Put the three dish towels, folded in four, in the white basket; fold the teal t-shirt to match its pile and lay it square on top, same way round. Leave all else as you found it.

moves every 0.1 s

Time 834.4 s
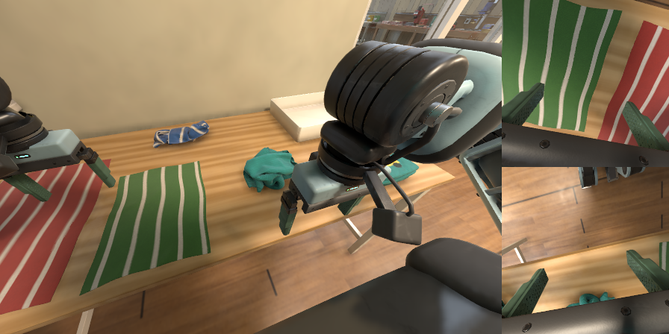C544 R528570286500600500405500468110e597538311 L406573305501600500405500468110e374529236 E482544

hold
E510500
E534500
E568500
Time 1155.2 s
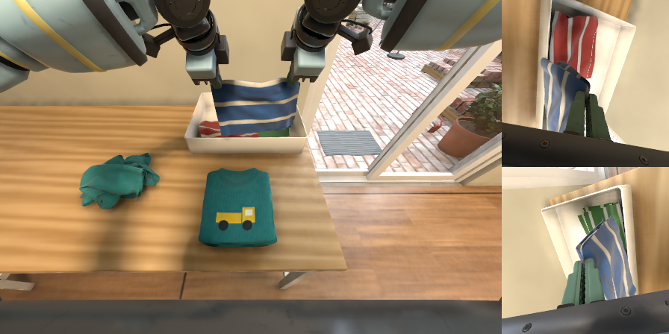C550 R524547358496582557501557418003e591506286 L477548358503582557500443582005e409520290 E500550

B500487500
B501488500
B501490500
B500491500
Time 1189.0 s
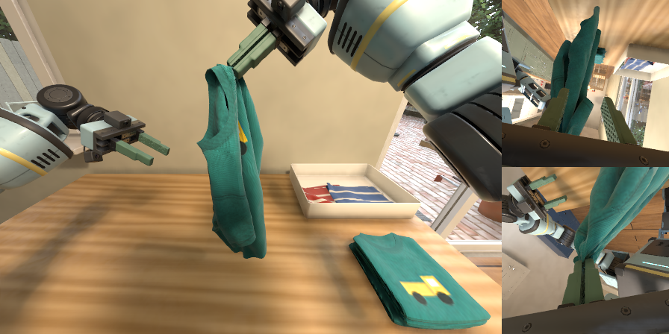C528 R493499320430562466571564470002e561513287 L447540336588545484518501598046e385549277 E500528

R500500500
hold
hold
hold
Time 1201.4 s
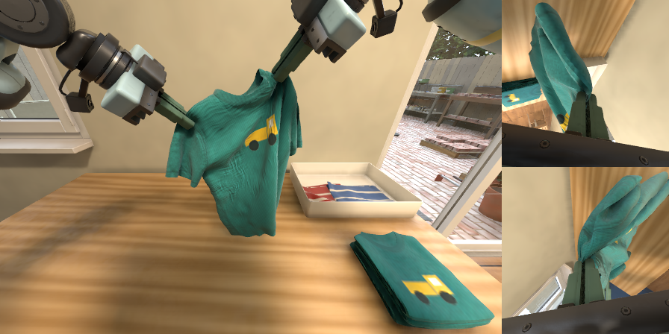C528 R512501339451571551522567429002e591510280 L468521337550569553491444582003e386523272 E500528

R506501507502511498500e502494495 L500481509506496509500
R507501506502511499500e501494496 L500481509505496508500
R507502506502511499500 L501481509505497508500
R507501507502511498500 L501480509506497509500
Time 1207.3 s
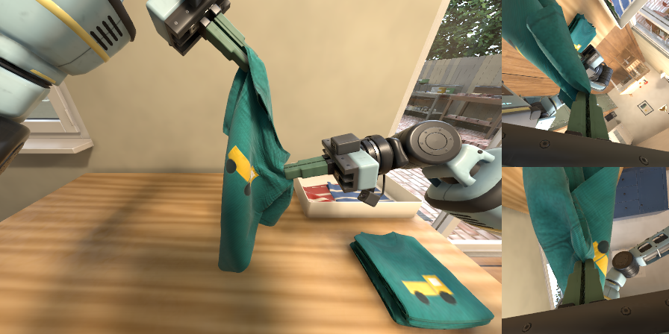C528 R515542317403526505497506400002e622560270 L500496323576564486562436546002e425514286 E500528

R496504493495496508500e500512498 L507497494498509499500
R497504494496497505500 L506498496499506499500
R499503497498499502500 L503498497499503499500e504496499
L501499499
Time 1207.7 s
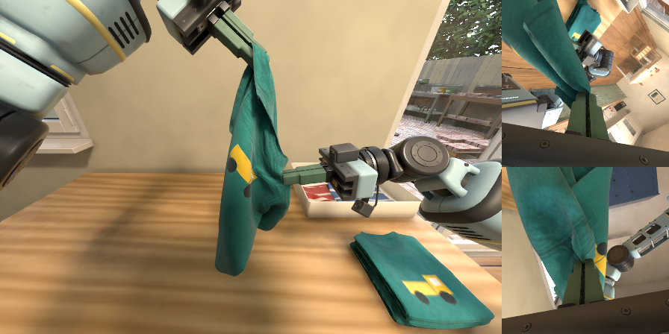C528 R514543315401517500500500400002e622564269 L502495321575562478565436541002e430513286 E500528

hold
hold
hold
hold
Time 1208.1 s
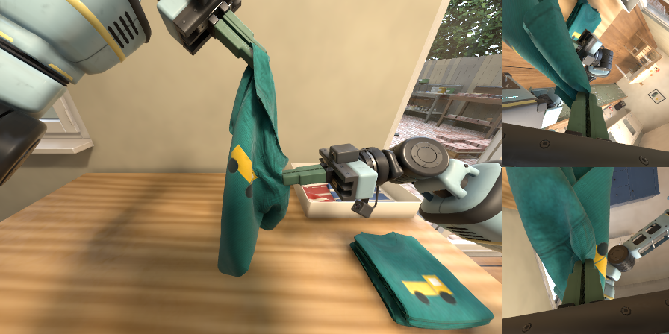C528 R514543315401517500500500400002e622564269 L502495321575562478565436541002e430513286 E500528

hold
hold
hold
hold
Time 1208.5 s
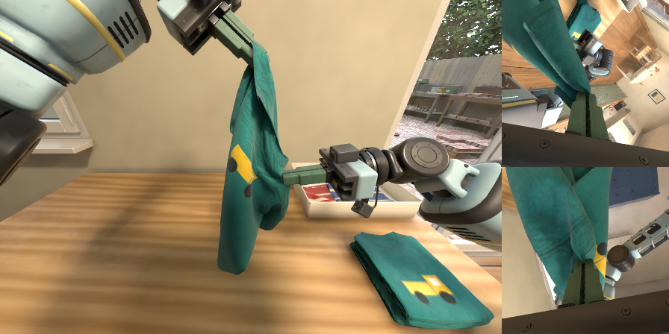C528 R514543315401517500500500400002e622564269 L502495321575562478565436541002e430513286 E500528

hold
hold
hold
hold
hold
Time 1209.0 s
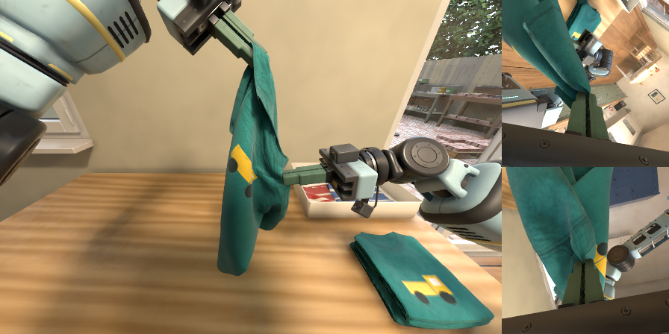C528 R514543315401517500500500400002e622564269 L502495321575562478565436541002e430513286 E500528

hold
R500500500500499500518
hold
R500501500
hold
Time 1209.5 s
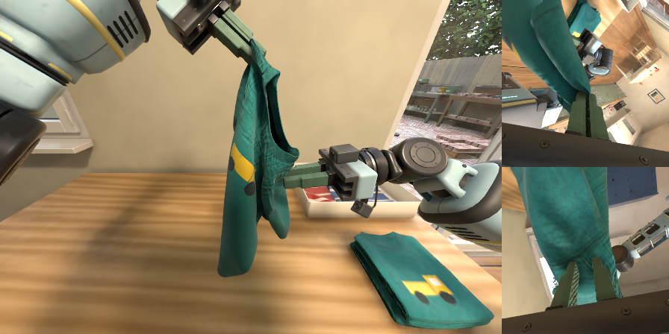C528 R514543315401517499501500400020e622564269 L502495321575562478565436541002e430513286 E500528

R500500500500500499516
R500502500
R500505500500500500507
R500510500
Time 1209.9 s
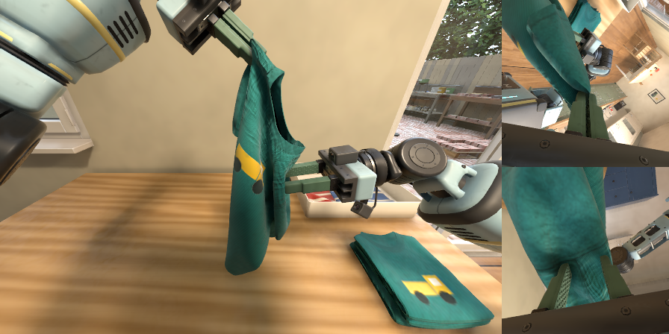C528 R514544315402517499501500400041e622564269 L502495321575562478565436541002e430513286 E500528

R500513500
R500514500
R500512500
R500508500
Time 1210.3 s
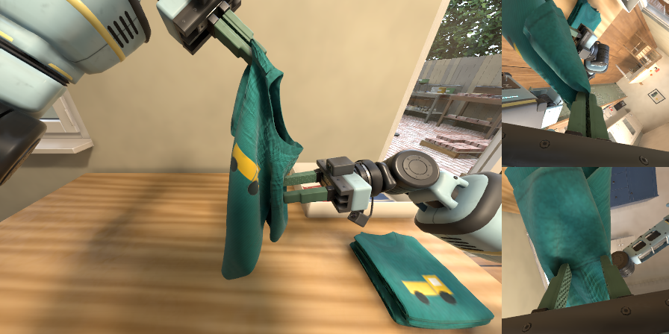C528 R514550315401517499501500400041e622568268 L502495321575562478565436541002e430513286 E500528

hold
R500501499
hold
hold
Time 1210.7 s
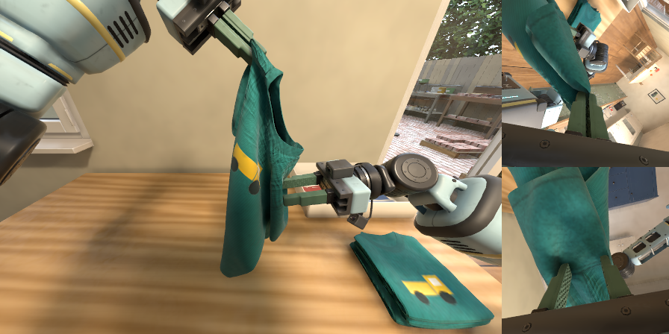C528 R514550314401517499501500400041e622568268 L502495321575562478565436541002e430513286 E500528

hold
hold
hold
hold
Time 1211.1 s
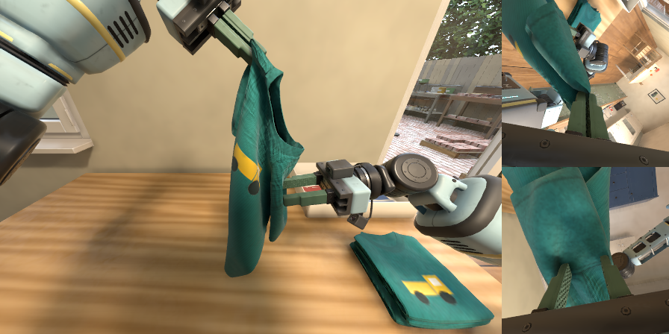C528 R514551314402517499501500400041e622568268 L502495321575562478565436541002e430513286 E500528

hold
hold
hold
hold
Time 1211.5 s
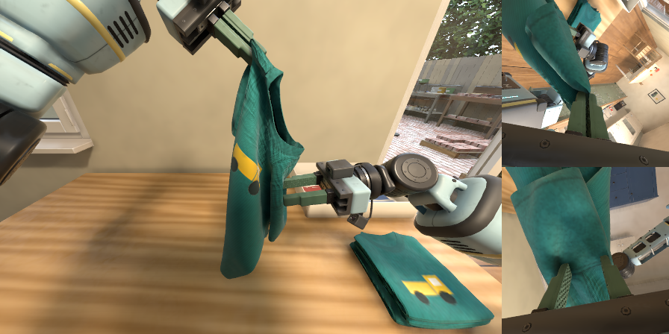C528 R514551314402517499501500400041e622568268 L502495321575562478565436541002e430513286 E500528

hold
hold
hold
hold
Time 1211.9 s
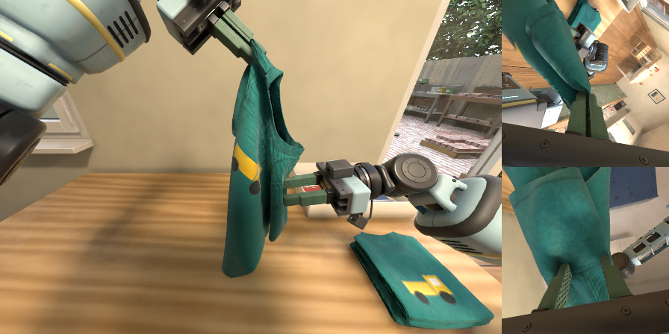C528 R514550314402517499501500400041e622568268 L502495321575562478565436541002e430513286 E500528

hold
hold
hold
hold
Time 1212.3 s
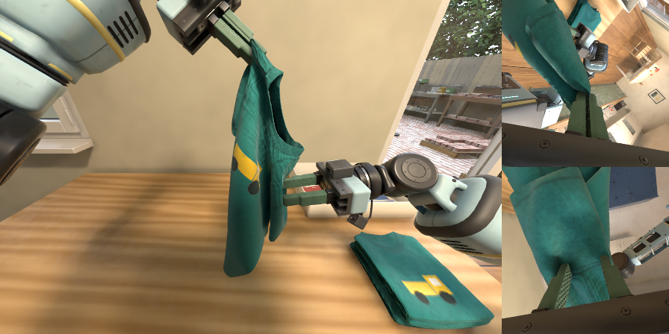C528 R514550314402517499501500400041e622568268 L502495321575562478565436541002e430513286 E500528

hold
hold
hold
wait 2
R500500500500500500503
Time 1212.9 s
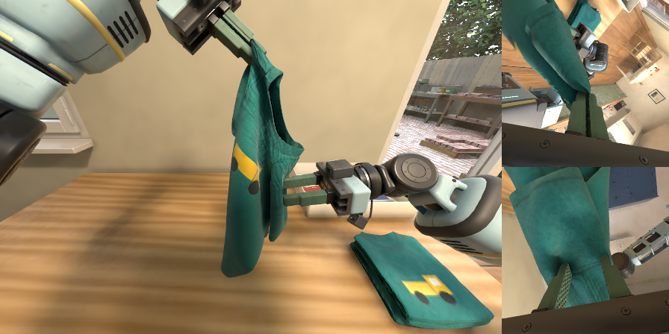C528 R514551314402517499501500400041e622568268 L502495321575562478565436541002e430513286 E500528

R503500500
R508500500500500500504
R513500501
R515500501500500500504
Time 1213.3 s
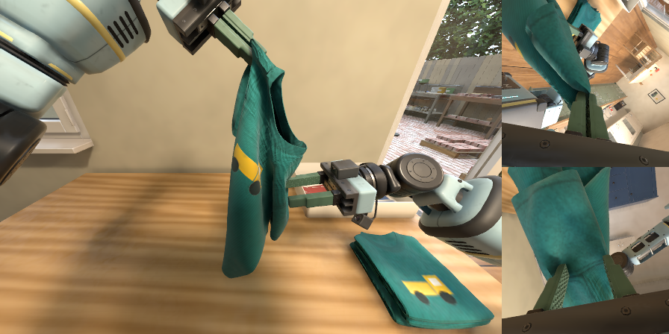C528 R517551315402517499501500400049e624568266 L502495321575562478565436541002e430513286 E500528

R517500500
R516500500e509497490
R513500500
R509500500
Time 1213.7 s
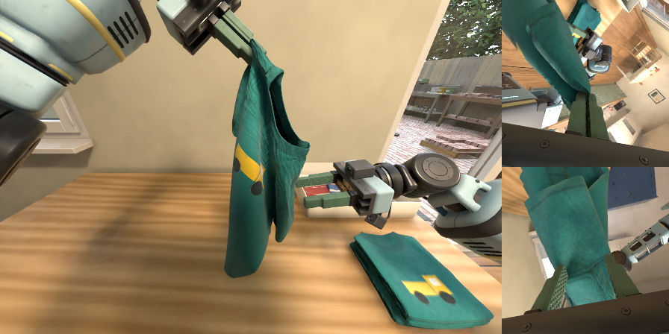C528 R524551315402517499501501400053e627568263 L502495321575562478565436541002e430513286 E500528

R505500500
R502500500500500500503
R500500500
hold
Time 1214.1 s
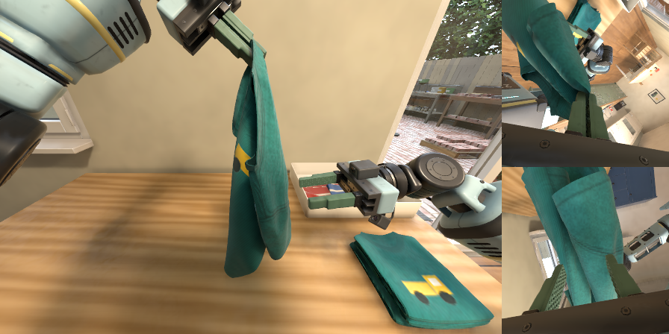C528 R525551315401517499501500400056e628568262 L502495322575562478565436541002e430513286 E500528

hold
hold
hold
hold
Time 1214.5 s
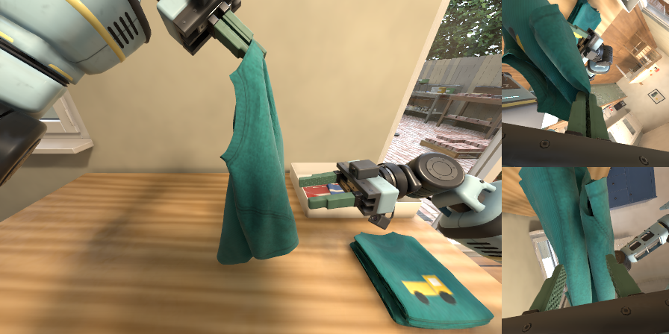C528 R525551315402517499501500400056e628568262 L502495322575562478565436541002e430513286 E500528

hold
hold
hold
hold
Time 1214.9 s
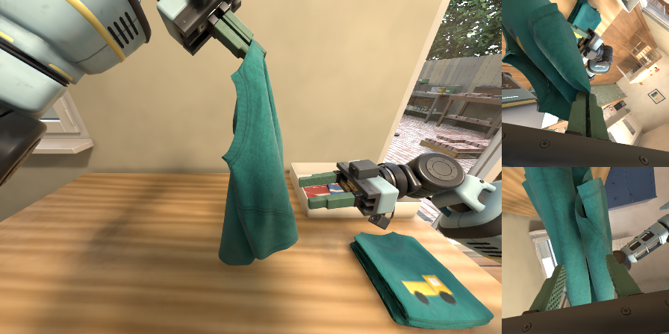C528 R525551315402517499501500400056e628568262 L502495322575562478565436541002e430513286 E500528

hold
hold
hold
hold
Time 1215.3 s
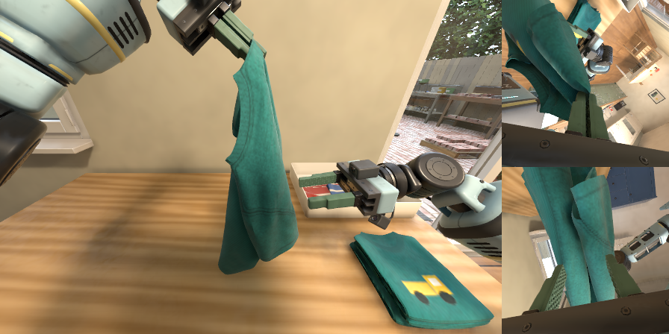C528 R525551315402517499501500400056e628568262 L502495322575562478565436541002e430513286 E500528

hold
hold
hold
hold
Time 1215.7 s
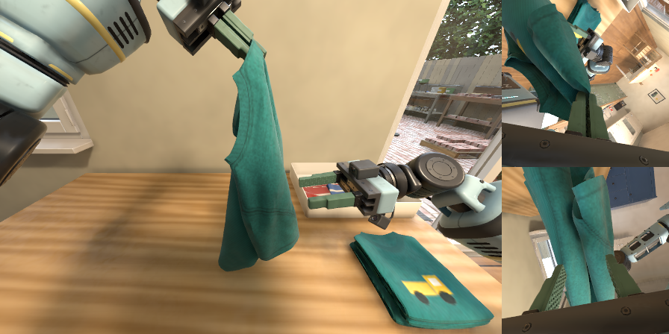C528 R525551315402517499501500400056e628568262 L502495322575562478565436541002e430513286 E500528

hold
hold
hold
hold
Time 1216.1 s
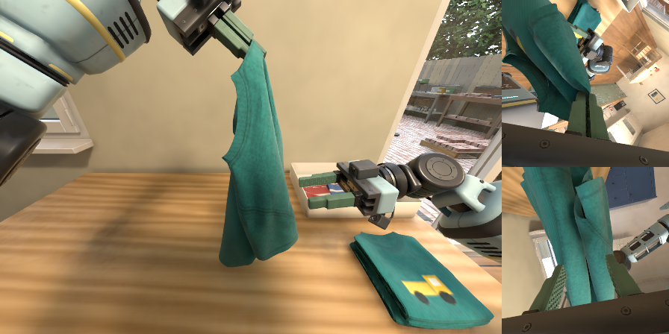C528 R525551315402517499501500400056e628568262 L502495322575562478565436541002e430513286 E500528

hold
hold
hold
hold
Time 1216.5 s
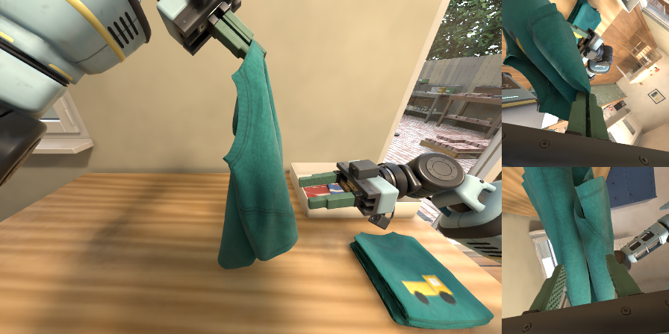C528 R525551315402517499501500400056e628568262 L502495322575562478565436541002e430513286 E500528

hold
hold
hold
hold
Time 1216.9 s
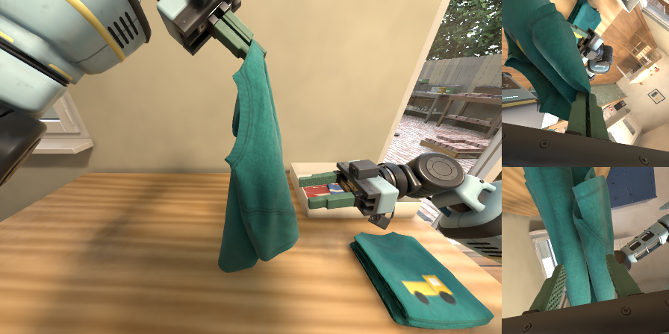C528 R525551315402517499501500400056e628568262 L502495322575562478565436541002e430513286 E500528

hold
hold
hold
hold
hold
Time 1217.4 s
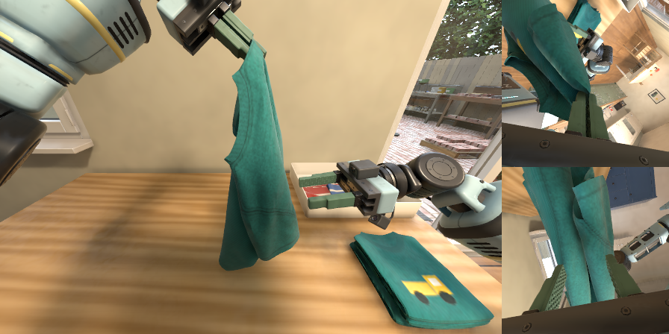C528 R525551315402517499501500400056e628568262 L502495322575562478565436541002e430513286 E500528

hold
hold
hold
hold
hold
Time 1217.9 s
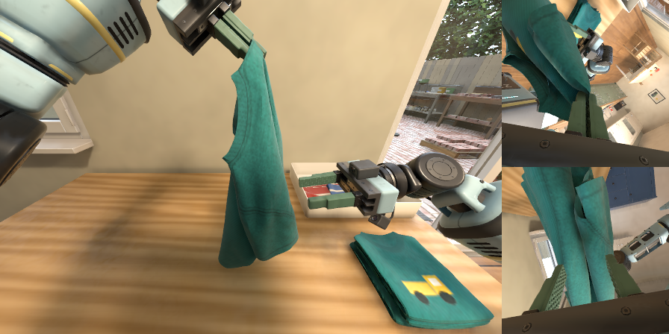C528 R525551315402517499501500400056e628568262 L502495322575562478565436541002e430513286 E500528

R501500500500501500500 L500500501500498500500
R502501500500502500500 L499500503500495500500
R503501500500503500500 L499500506500492500500
R503501500500504500500 L499500508501490500500
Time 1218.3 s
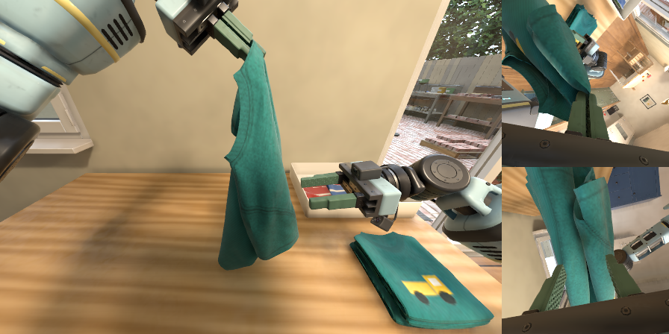C528 R526551315402517502498500400056e629568260 L502495323577562485561436547002e428514286 E500528

R503501500500504500500 L499501508501489500500
R504502501500504500500 L499500508500489500500
R504502501499504500500 L498500508500489500500
R504501500499505500500 L499500508500489500500
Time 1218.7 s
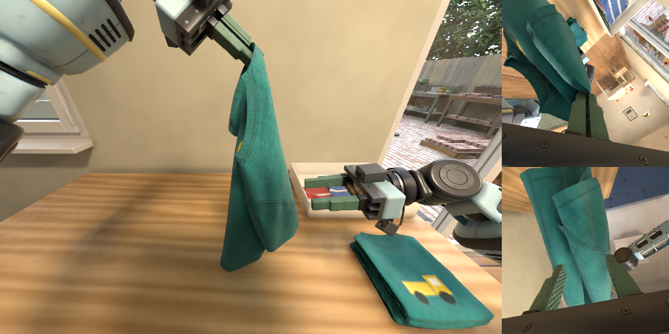C528 R527552315402517509491500400056e631567258 L501496327578562498552436556002e423514285 E500528

R504501500500505499500 L499500508500488499500
R504502500500504499500 L499500508500488499500
R504502500500504500500 L498500508500488500500e490497496
R503501501500504500500 L498500508500489500500e491495495
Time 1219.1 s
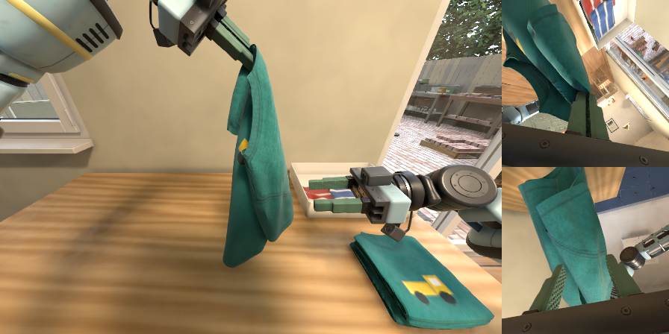C528 R529552315403518515484500401056e633566254 L501496331577562512541436565002e419514284 E500528

R503501500500504500500 L498500508500489500500
R504501500500504500500 L498500509500488500500
R504502500500504500500 L499500508500488500500
R504501500500504500500 L498500508500489500500
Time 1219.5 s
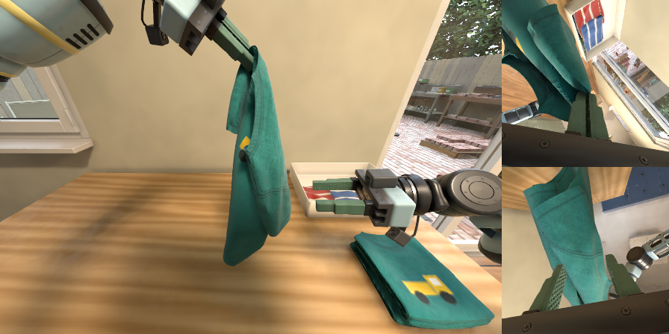C528 R530553315404518521479500402056e635565251 L500496334575562524531436570002e416512283 E500528

R504501500500504500500 L497500508500489499500
R504502500500504500500 L498500508500488499500
R504502501500504500500 L498501508500488500500
R504501500500504500500 L498500508500489500500
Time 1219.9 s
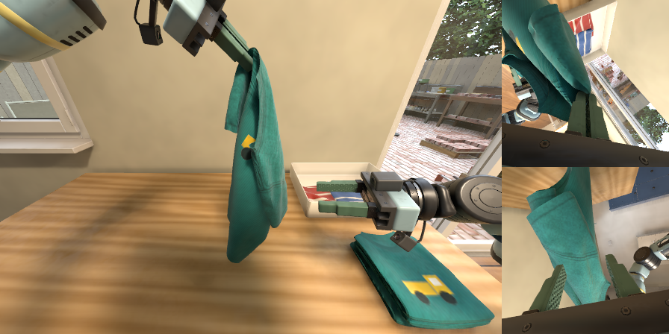C528 R532553315405518526473500404056e637564248 L499496337570562536518436575002e414511281 E500528

R504501500500504500500 L497500508500489500500
R504501501500504499500 L497500508501488500500
R502501501500505499500 L498500507501488500500e498492495
R499502502500505500497 L497501507500489500500e499491495
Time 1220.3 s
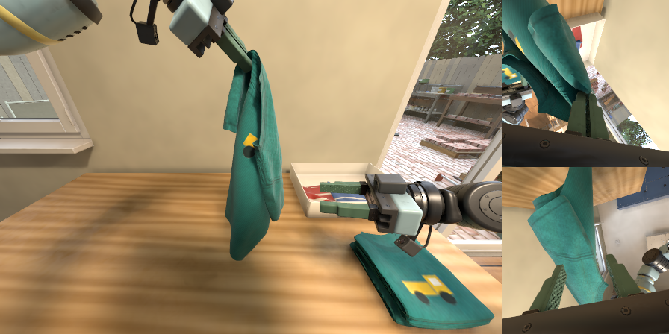C528 R534554316408519534466500406056e638562246 L498496341561562549503436576002e413509280 E500528

R497502504500506500500 L497500507500489500500
R495501504500506500500 L497500508500488500500
R495500504500506500500 L498500507500488499500
R495501504500506500500 L498500506500489499500
